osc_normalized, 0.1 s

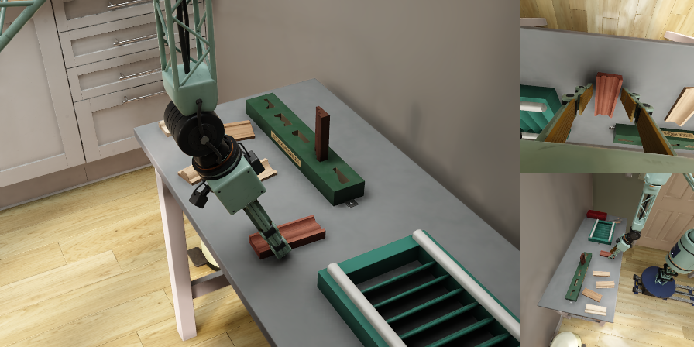R 739 153 31, 42 -2 -91, 4 100 0, 73. Camera 268 -766 968, 35 72 -60, 89 -45 -2

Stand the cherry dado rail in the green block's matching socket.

[0.000, 0.000, 0.000, 0.000, 0.000, 0.000, 0.50]
